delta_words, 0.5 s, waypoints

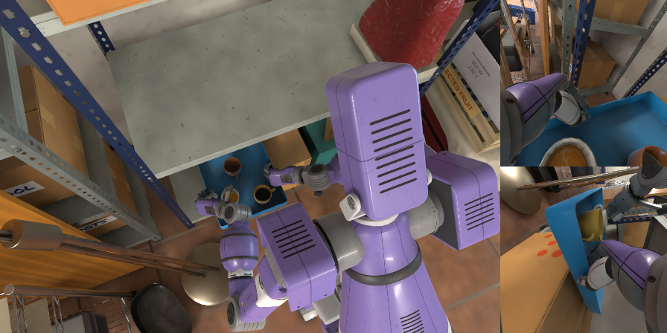R 69 1230 464, -26 70 66, -93 0 -37, 0, tips 16 40 124, 22 52 125, 3 53 125, -13 53 121. L -175 1224 375, -8 73 68, 96 -12 25, 0, tips 15 -38 123, 21 -50 124, 5 -50 124, -13 -50 122. Camera 1702, -1 93 36, 100 1 0

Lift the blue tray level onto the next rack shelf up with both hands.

R right 44 down 1 near 76 tipaway 0 open 1t504531483i498482491m502490495r501495498 L right 45 near 75 tipaway 0t504470485i499515491m500508496r502508496
